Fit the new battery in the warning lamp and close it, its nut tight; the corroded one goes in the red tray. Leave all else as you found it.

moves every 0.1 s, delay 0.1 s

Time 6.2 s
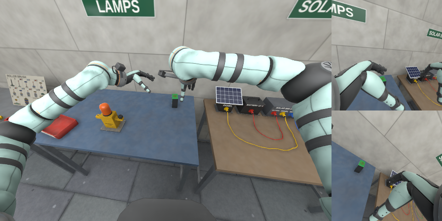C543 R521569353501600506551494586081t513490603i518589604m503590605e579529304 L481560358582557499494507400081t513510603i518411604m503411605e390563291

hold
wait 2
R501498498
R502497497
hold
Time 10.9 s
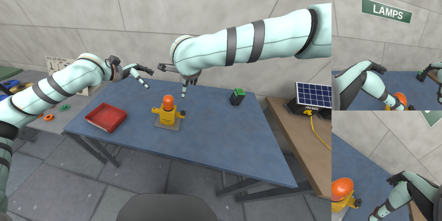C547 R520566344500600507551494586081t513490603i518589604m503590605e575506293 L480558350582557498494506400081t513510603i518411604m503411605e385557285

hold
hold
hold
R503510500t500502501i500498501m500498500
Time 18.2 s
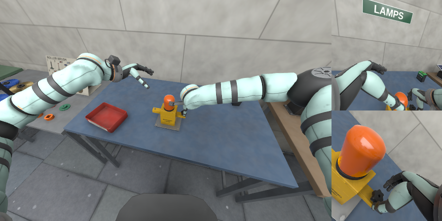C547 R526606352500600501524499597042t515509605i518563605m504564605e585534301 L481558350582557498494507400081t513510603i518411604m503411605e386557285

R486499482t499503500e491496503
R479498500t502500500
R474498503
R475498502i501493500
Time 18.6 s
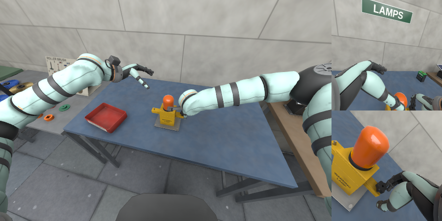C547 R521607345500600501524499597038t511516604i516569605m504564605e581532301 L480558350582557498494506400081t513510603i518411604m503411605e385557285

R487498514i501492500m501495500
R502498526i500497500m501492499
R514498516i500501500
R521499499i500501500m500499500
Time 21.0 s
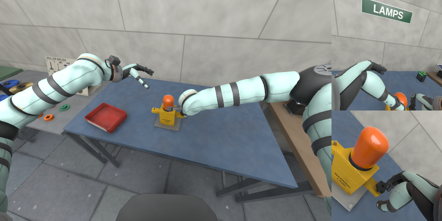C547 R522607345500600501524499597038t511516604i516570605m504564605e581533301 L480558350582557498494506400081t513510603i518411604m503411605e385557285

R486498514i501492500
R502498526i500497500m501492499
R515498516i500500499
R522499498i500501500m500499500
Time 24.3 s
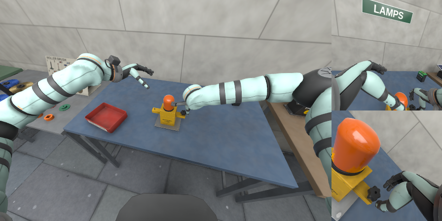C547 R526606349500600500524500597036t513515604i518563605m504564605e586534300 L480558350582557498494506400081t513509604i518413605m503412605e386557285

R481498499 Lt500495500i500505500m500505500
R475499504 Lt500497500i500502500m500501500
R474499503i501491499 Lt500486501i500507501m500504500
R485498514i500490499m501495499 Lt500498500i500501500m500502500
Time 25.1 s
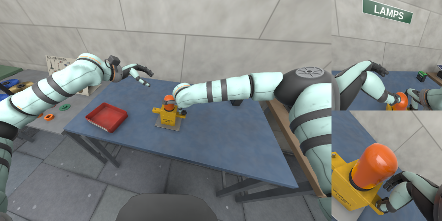C547 R519606353500600500524500597035t513515604i518562605m504563605e579535303 L480558350582557498494506400060t513495605i518424606m504421605e387557285

R525499495t494502500m500501500
R514499483t493507500
R498499471t496507500e502492498
R486498482t500502500
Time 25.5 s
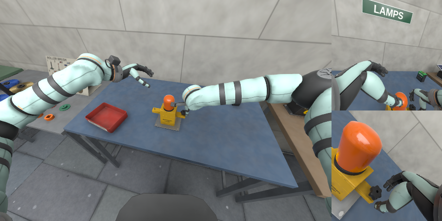C547 R526606348500600501524500597037t512513604i518563605m504563605e586534300 L480558350582557498494506400067t513501605i518421605m504421605e386557285

R479498499
R474498503
R474499503i501492500
R486499514i501490500
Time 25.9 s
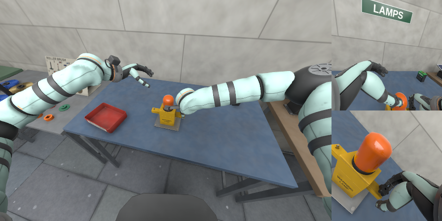C547 R519606345500600501524499597041t512516604i517570605m503569606e579533302 L480558350582557498494506400068t513501605i518421605m504421605e385557285

R502498526i500496500m501491499
R514498516i501500500
R521499498i500502500m500499500
R525499494m500501500
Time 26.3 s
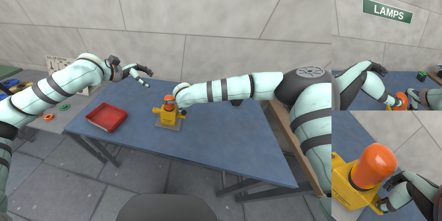C547 R519606353500600500524500597034t513515604i518562605m503563605e579535303 L480558350582557498494506400068t513501605i518421605m504421605e386557285

R526499495
R514499483t493507499
R498499470t496507499
R486498482t499502500
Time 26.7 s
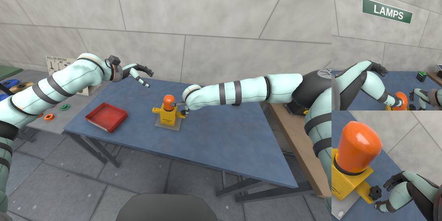C547 R526606349500600501524500597037t513514604i518563605m503564605e586534300 L480558350582557498494506400068t513501605i518421605m504421605e386557285

R479498500t501500500
R474498503
R475499502i501492500
R486499514i501491499
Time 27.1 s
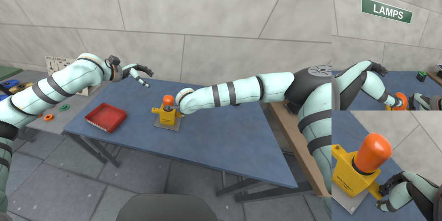C547 R519606345500600501524499597041t512515604i517570605m502569606e579534302 L480558350582557498494506400068t513501605i518421605m504421605e385557285

R502498526i500496500m501491499e496506502
R514498515i500500501e507501498
R521498498i500502500m500499500
R525498495
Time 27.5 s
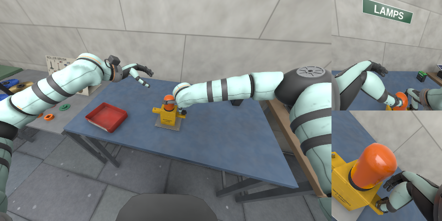C547 R519606353500600500524500597035t513515604i518562605m503563605e579535303 L480558350582557498494506400068t513501605i518421605m504421605e386557285

R526499495
R513500483t494507500m500501500
R497500470t498505500
R486498482t500501500
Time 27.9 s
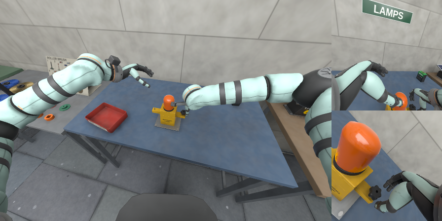C547 R526606349500600501524500597037t512514604i518564605m503563605e586534300 L480558350582557498494506400068t513501605i518421605m504421605e386557285

R479498500
R475499503
R476499502i501492500
R488499514i500492500m501494499
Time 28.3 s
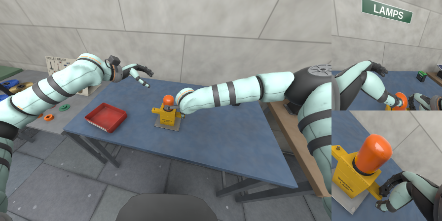C547 R519606345500600501524499597041t512515604i518569605m503569606e579533302 L480558350582557498494506400068t513501605i518421605m504421605e385557285

R503498526i500497500m501491499
R515498516i499500500m500496500
R522499498i500501500m500499500
R525499494i500501500m500501500
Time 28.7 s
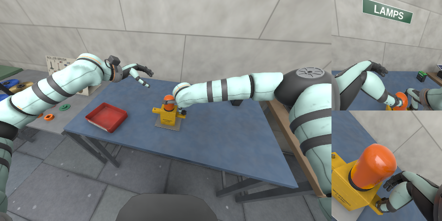C547 R519606353500600500524500597035t513515604i518562605m504563605e579536303 L480558350582557498494506400068t513501605i518421605m504421605e386557285

R524499495i500501500
R512499483t498507500
R496499471
R485498482t500501500e488495504
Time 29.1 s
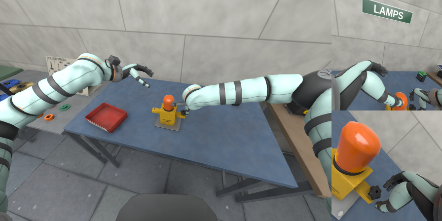C547 R526606348500600501524500597037t512514604i518563605m504564605e586535300 L480558350582557498494506400068t513501605i518421605m504421605e386557285

R480498499
R476499503i501496500
R476499502i501492500 L500500499
R487499514i500492500m500494500 L502507499
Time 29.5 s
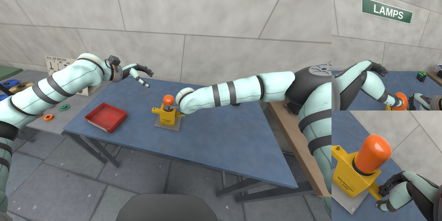C547 R519605346500600501524499597041t512515604i518569605m503569606e580533302 L480558350582557498494506400068t513501605i518421605m504421605e385557285

R503499526i500497500m500491499 L506516500499500500500
R515498516i500501500m500497500 L511527503498500500500
R522499499 L515535506497500500500
R525499494i500501500m500501500 L516539506497500500500
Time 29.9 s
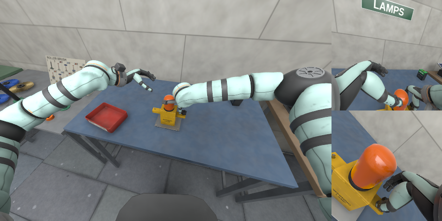C547 R519606353500600500524500597035t513515604i518562605m504563605e579535303 L483566351582557497494505400068t513501605i518421605m504421605e388561286

R523500497 L517538505498499501500
R505501494t498507500 L520533503498499501500
R486502489t499506500 L521527502
R485501491t500502500 L520520499
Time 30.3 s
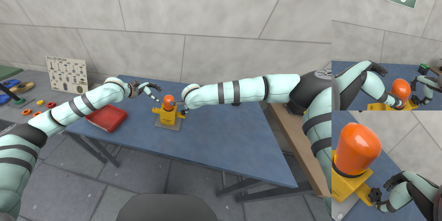C547 R526606351500600501524500597038t512513605i518564605m504563605e584535301 L489581354582557496494501400068t513501605i518421605m504421605e394572289

L520515497
Rt501499500 L518512497500500500500
L515508497
L509504498
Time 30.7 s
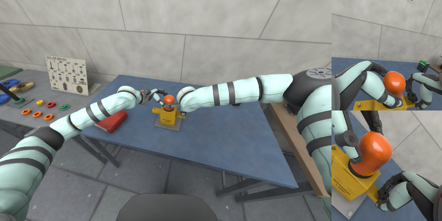C547 R521607348500600500524500597035t512516605i518564605m504564605e582535301 L499591354582557495494500400068t513501605i518421605m504421605e402578290

hold
L500498499
hold
hold
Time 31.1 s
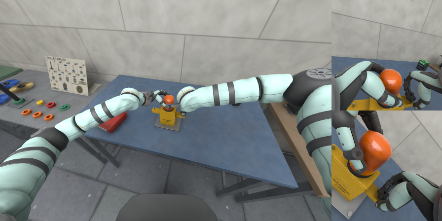C547 R521607348500600500524500597036t513515605i518564605m504564605e582535301 L501592354582557495494500400068t513501605i518421605m504421605e403580291

hold
L501498498
L500497498
R500499500 L500497498
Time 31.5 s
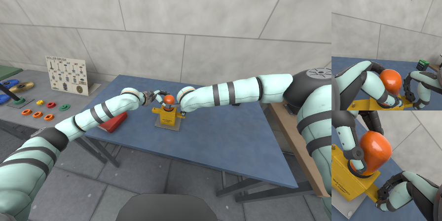C547 R521607348500600500524500597036t513515605i518564605m504564605e582535301 L501592353582557495494500400068t513501605i518421605m504421605e403580291

hold
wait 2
Rt500505500i500495500m500495500 Lt500496500i500506500m500505500
hold
Rt500505500i500495500m500495500 Li500506500m500505500
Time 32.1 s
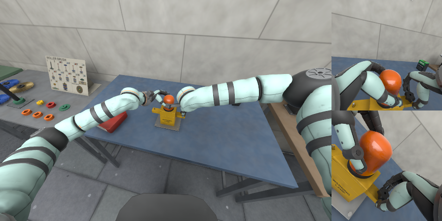C547 R521607349500600500524500597034t513516605i518562605m504562605e582535301 L501592353582557495494500400066t513500605i518422605m504422605e403579291

Rt500505500i500494500m500495500 Lt500497500i500506500m500505500
Rt500499500i500499500m500495500 Lt500497500i500506500m500505500
Rt500499500m500495500 Lt500497500i500505500m500505500
Rt500505499i500496499m500499500 Lt500497500i500499500m500505500
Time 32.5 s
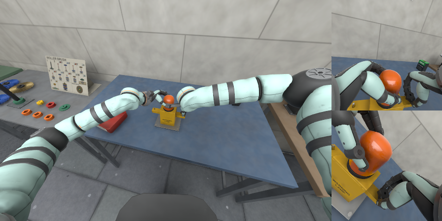C547 R521607349500600500524500597026t513519605i518558606m504556605e582535301 L501592353582557495494500400054t513496605i518430605m504428605e403579291

Rt501514497i500491498m500498499 Lt500496500m500502500
R500498498t501515497i500490498 Lt500495500i500505500
Rt501516496i499490497m500497498 Lt500487499i500511499m500505499
Rt502516496i499489497m500496498 Lt501480498i500515498m500508498
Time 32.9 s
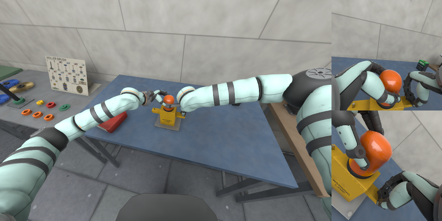C547 R521607349500600500524500597024t512520605i518557606m503556606e582535301 L501592353582557495494500400051t513494605i518430605m504430606e403579291

Rm500495498
R500498499500498500500t502516496i499488497 Lt501479497i499514498m500509498
R500498499500494500500t502517496 Lm500509499
R501497498500492500500t503517495
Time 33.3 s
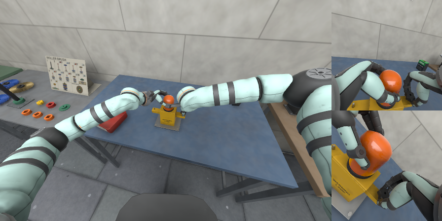C547 R521607349500600500522500597023t512520605i518557606m503555605e582535301 L501592353582557495494500400048t513493605i518433605m504431605e403579291

R501497498500491500500t503518495
R500496499500491500500i500487496
R500495499500492500500
R501491499500494500500t502518494i500486496
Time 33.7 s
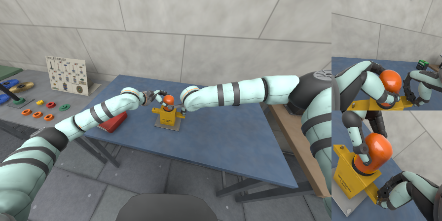C547 R521606348500600500509500600023t513521605i517558606m503555605e585536300 L501592353582557495494500400048t513492605i518433605m503431605e403579291

R501483498t502519494
R506485495500498500500m500495498
R518501490500496500500
R526517487500495500500t502520494i499485496e523508489
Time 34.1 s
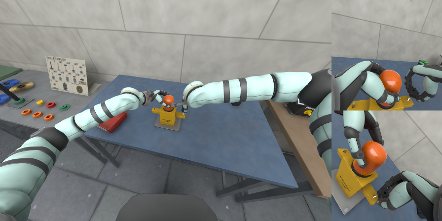C547 R522601348500600500503500600023t512521604i518557606m503555605e589533298 L501592353582557495494500400048t513492605i518433605m503431605e403579291

R526530487500495500500
R521536489500496500500i499485495m501494498
R515537492500497500500t503521494
R509534494 L499494499
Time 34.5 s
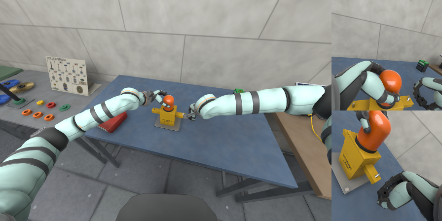C547 R533613343500600500495500600023t512521604i519557606m503555605e598540294 L501592354582557495494500400048t512492605i518433605m503431605e403580291

R504529496 L499484499
R502523498 L499475498
R501518499 L498470497
R500512498 L490468496
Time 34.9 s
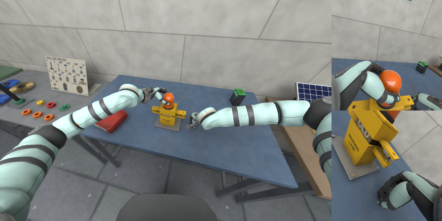C547 R536627342500600500494500600023t512521605i519557605m504555605e599549293 L501586353582557495494500400048t512493605i518433605m503431605e403576292

R500505498 L476471492
R500500499 L465477486
L459485480t503479497
L464498474
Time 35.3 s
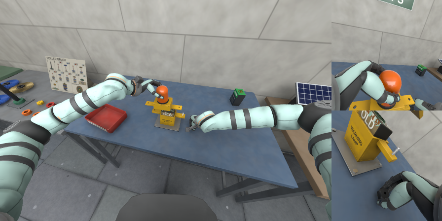C547 R536631342500600500494500600023t512521605i519557605m504555605e599552293 L491575350582557495494500400048t512493605i518433605m503431605e394568289

L480515468
L499527466
L514533469
Rt504522493 L522535473
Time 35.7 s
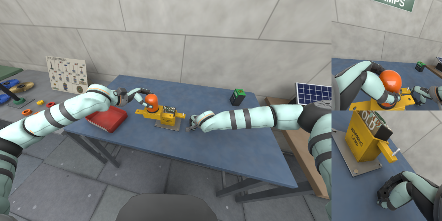C547 R536631342500600500494500600023t512521605i519557605m504555605e599552294 L483580338582557496494500400048t514493604i518433605m503432605e384570278

L524535475
L520534479
L514533485
L508530491t500479497
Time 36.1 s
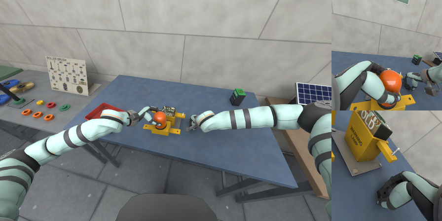C547 R536631342500600500494500600023t513521605i519557605m504555605e599552294 L492597327582557495494500400048t514493604i518433605m503432605e389587274

L503527495
L501523497
L500519498
L500514499
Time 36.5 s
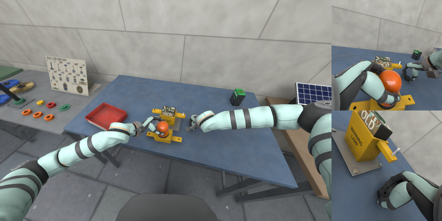C547 R536631342500600500494500600023t513521605i519557605m504555605e599552294 L494610325582557495494500400048t513493604i518433605m503432605e392595269

hold
hold
hold
Rt502512497i499491498m500497499 L500499499t500488499i500507499m500505499
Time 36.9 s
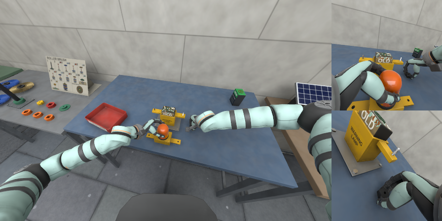C547 R536631342500600500494500600023t513521605i519557605m504555605e599552294 L494614325582557495494500400048t513493604i518433605m503432605e393597267

Rt500501500i500499500m500499500 Lt500499500i500501500m500501500
R500498499t500499500i500501500m500501500 L499498499t500501500i500499500m500499500
Rt500499500i500501500m500502500 Lt500501500i500498500m500498500
Rt500499500i500502500m500503500 Lt500501500i500498500m500498500
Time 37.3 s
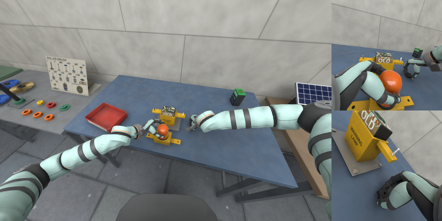C547 R536631342500600500494500600026t513519605i519559606m504556605e599552294 L494614325582557495494500400051t513495604i518432605m503431605e393597267

Rt500498500i500503500m500503500 Lt500502500i500497500m500497500
Rt500493500i500507500m500508500 Lt500507500i500491500m500492500
Rt500489499i499512499m500513500 Lt500506500
Rt500485499i499515499m500516500 Lt500502500
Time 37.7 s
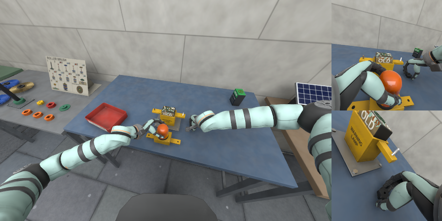C547 R536631342500600500494500600036t513514605i519564606m504562605e599552294 L494613325582557495494500400062t513500604i518425605m503425605e393597267

Rt500487500i499513500m500514500
hold
Ri500503500
hold
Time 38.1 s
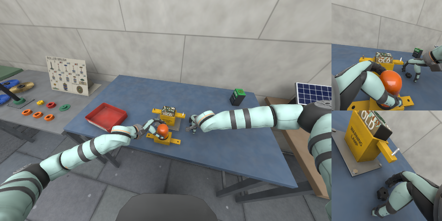C547 R536631342500600500494500600066t513500605i518579606m504578605e599552294 L494613325582557495494500400066t513500604i518422605m503422605e392597267

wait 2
R500498499
R500492499e500493501 L496494499
R500481499e502485500 L489487500
R505474501501503502500e507484496 L481479504
R515474505504508504500e513487491 L476472511500502500500
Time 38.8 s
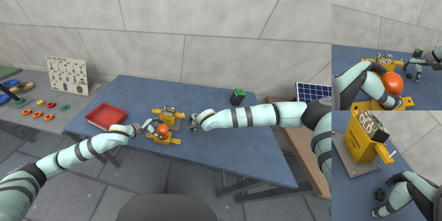C547 R536627342500600500494500600067t513499605i518579605m504579605e599549294 L491611325582557495494500400066t513500604i518422605m503422605e390594267

R524479509506512505500 L481474522500504501500
R528486511507515506500 L493481537500506501500
R529492512508516507500 L503487547500508501500
R530493512508515507500 L506489551501508502500
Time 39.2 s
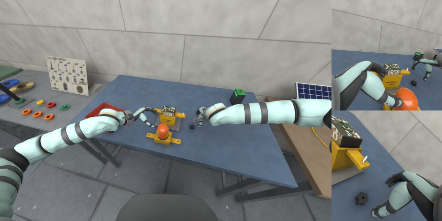C547 R545618347493599509511492599067t513499605i518579605m504579605e607545289 L484601336581558490488500401066t513500604i518422605m503422605e385578276

R529492511507515507500 L511493544501506502500
R528492510507516507500 L519502529500505501500
R528492510508516507500e509500491 L524511513500504501500
R528491510508515506500 L526517500
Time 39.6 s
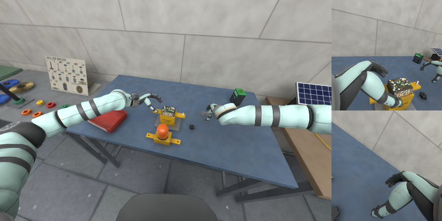C547 R557615352486596522536484592067t513499605i518579605m504579605e612547282 L489599354578560482478500403066t513500604i518422605m503422605e395570289

R527491511508515506500 L524517494
R527492511508515507500 L519513494
R528493511507515507500 L513509495
R527492511507516506500
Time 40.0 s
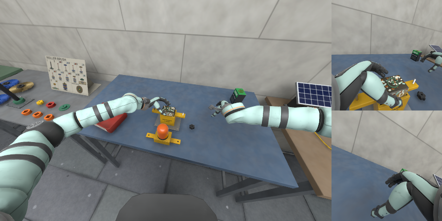C547 R570612358483591537558479578067t513499605i518579605m504579605e616547279 L499606354578560481476500403066t513500604i518422605m503422605e402575293

R526491511508516506500 L501500498
R526492511508515506500
R527492511508515506500
R527492511507516507500e500510499
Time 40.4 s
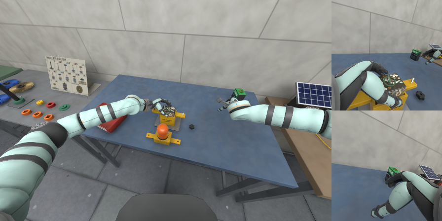C547 R582609364484584551577478560067t513499605i518579605m504579605e617549277 L501608353578560481476500403066t513500604i518422605m503422605e403576293

R526492511507516507500e500517498
R526493511508515506500e500521497
R527492511508515506500e498522498
R526492511508516506500e496522500
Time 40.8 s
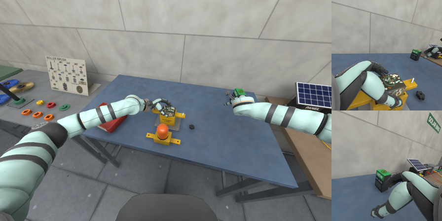C547 R594606370489577563591482537067t513499605i518579605m504579605e618555275 L501608353578560481476500403066t513500604i518422605m503422605e403576293

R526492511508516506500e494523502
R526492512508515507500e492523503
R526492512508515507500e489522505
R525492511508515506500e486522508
